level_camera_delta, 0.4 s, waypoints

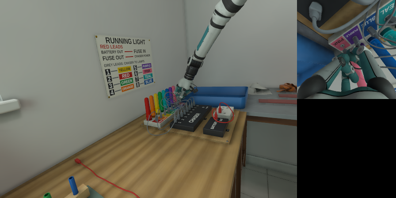R 175 254 904, -37 89 26, -73 -45 51, 23, tips 0 31 92, 11 -1 142, 10 -6 122, 7 -15 110, -12 -2 143. Base. Camera 319, -3 24 97, 99 13 0

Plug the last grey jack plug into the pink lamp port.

R504504497504500505501t500497508i488500493m497497495r506498489l513501492 B500500500
